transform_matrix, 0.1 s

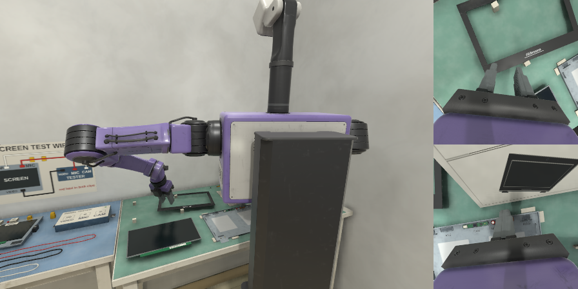R 406 25 22, 41 14 -90, 32 -95 0, 0. L 364 399 75, 39 -16 -90, -38 -93 0, 39. Base. Camera -531 214 538, 98 -6 -21, -6 -100 1
right matrix: 0.856 0.318 0.408 0.406 0.286 -0.948 0.139 0.025 0.431 -0.003 -0.902 0.022; gripper: 0.000
left matrix: 0.838 -0.377 0.395 0.364 -0.341 -0.926 -0.161 0.399 0.426 0.001 -0.905 0.075; gripper: 0.039
base: 0.000 0.000 0.000

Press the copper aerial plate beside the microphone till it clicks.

right matrix: 0.860 0.317 0.401 0.405 0.286 -0.949 0.136 0.007 0.424 -0.003 -0.906 0.046
left matrix: 0.796 -0.425 0.431 0.406 -0.374 -0.905 -0.202 0.382 0.476 0.000 -0.879 0.073; gripper: 0.024
